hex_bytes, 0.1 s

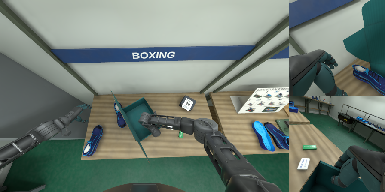R 111 857 70, 21 97 13, 51 0 -86, 10, tips 15 30 124, 21 54 126, 4 54 126, -13 55 122. L -398 673 160, 22 97 13, -19 17 -97, 76, tips 15 -1 124, 21 -92 125, 4 -92 125, -12 -93 122. Base. Head 0 66. Camera 977, 0 91 41, 100 0 0

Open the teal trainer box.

800800800800800800F598068487ED8017E67EA8008077F08007F3801800800800800800800359800800800800800800800800800800800800800800800800800
